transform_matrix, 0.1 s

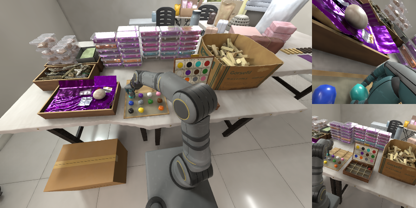R 502 244 26, 0 0 -100, 71 70 0, 15, tips 13 20 104, 13 59 105, 5 37 61. Base. Camera 15 149 525, 62 -9 -78, -14 -99 0
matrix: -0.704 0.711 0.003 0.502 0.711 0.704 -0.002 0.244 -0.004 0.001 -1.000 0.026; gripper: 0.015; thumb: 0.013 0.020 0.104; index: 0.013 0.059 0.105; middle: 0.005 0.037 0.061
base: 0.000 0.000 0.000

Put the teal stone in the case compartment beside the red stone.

matrix: -0.704 0.711 0.003 0.502 0.711 0.704 -0.002 0.244 -0.003 0.000 -1.000 0.026; gripper: 0.000; thumb: 0.014 0.027 0.103; index: 0.014 0.052 0.103; middle: 0.005 0.037 0.058
